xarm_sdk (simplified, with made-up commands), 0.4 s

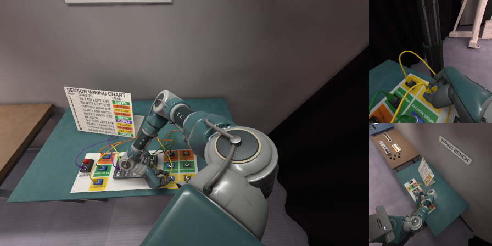R 248 -123 55, -38 -60 -70, -83 56 -2, 2, tips 14 35 124, 17 59 125, 6 45 62, -10 43 56, -22 42 51. Base. Head -53 55. Camera 98 -60 751, 35 -46 -82, -80 -61 0
arm.set_servo_cartesian([248.1, -123.0, 55.2, -178.1, -45.5, -125.4])
arm.set_gripper_position(16)
arm.move_thumb(14.4, 35.0, 124.2)
arm.move_index(17.4, 58.7, 125.3)
arm.move_middle(6.4, 45.0, 62.2)
arm.move_ring(-10.2, 43.3, 55.8)
arm.move_little(-21.8, 41.7, 50.9)
base.move(0.0, 0.0, 0.0)
head.move(-52.7, 54.8)

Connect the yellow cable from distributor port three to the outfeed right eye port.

arm.set_servo_cartesian([247.9, -123.0, 56.1, -178.1, -45.5, -125.3])
arm.set_gripper_position(73)
arm.move_thumb(13.3, 29.2, 124.5)
arm.move_index(15.4, 64.1, 125.5)
arm.move_middle(6.3, 45.1, 62.9)
arm.move_ring(-10.3, 43.5, 55.6)
arm.move_little(-21.4, 41.7, 50.9)
base.move(-0.1, 0.1, 0.0)
head.move(-52.7, 54.7)
